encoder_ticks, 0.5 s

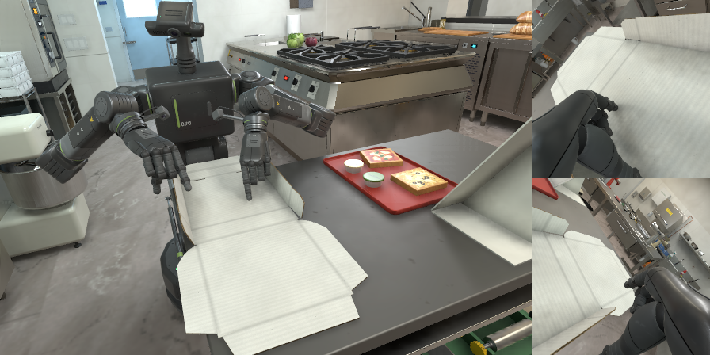R joints 84 36 -46 97 54 -70 12, 660 -145 950, 36 5 -93, 78 53 33, 72, tips 15 -12 123, 15 106 124, 6 44 75, -10 40 66, -21 39 60. L joints 86 28 -59 103 54 -87 40, 570 56 862, 0 0 -100, -92 40 0, 73, tips 15 13 123, 15 -106 124, 6 -43 74, -10 -40 66, -21 -39 60. Torso joints 145. Base. Camera 1316 -151 1279, -84 28 -46, 35 94 -6
3008,2461,1526,3148,2665,1247,2181,72,15,-12,123,15,106,124,6,44,75,-10,40,66,-21,39,60,3022,2369,1379,3225,2664,1057,2503,73,15,13,123,15,-106,124,6,-43,74,-10,-40,66,-21,-39,60,145,0,0,2048

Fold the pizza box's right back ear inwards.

3017,2415,1540,3016,2631,1332,2170,72,15,-12,123,15,106,123,6,44,75,-10,40,66,-21,40,60,3015,2372,1375,3226,2659,1063,2502,70,16,12,123,16,-106,124,6,-44,75,-10,-40,66,-21,-39,60,145,0,0,2048
